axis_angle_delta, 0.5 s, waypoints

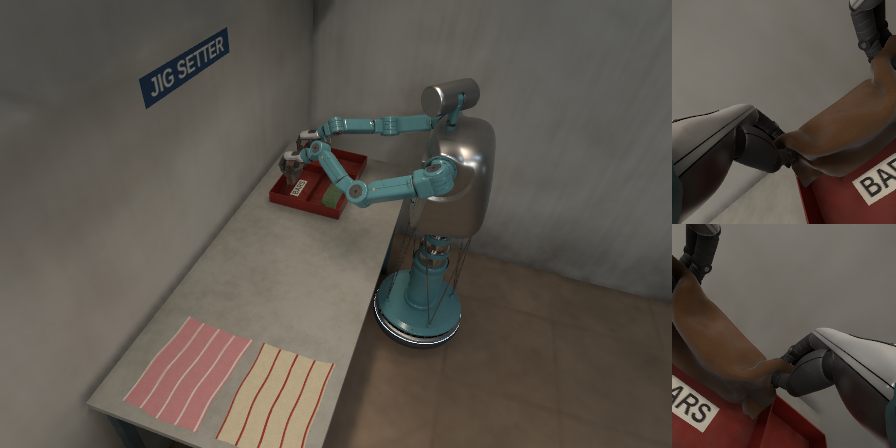R 718 -95 158, 28 0 -96, 96 1 28, 0, tips 18 43 123, 22 58 126, 4 52 124. L 718 89 158, 28 0 -96, -96 -1 -28, 0, tips 18 -44 123, 20 -59 126, 4 -53 124. Base. Camera 80 1602 1292, 19 -73 -66, -95 -30 6

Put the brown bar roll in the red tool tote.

right position: 3.1 -0.1 -5.1; rotation: 0.10 -0.97 -0.20 1.8; thumb: 0.3 3.2 -1.8; index: -0.3 -2.8 -1.3; middle: 0.0 -0.9 -0.5
left position: 3.0 -0.1 -5.1; rotation: 0.02 -1.00 -0.01 1.6; thumb: 0.2 -3.0 -1.6; index: -0.1 2.6 -1.2; middle: 0.1 0.8 -0.4
base: 0.0 0.0 0.0
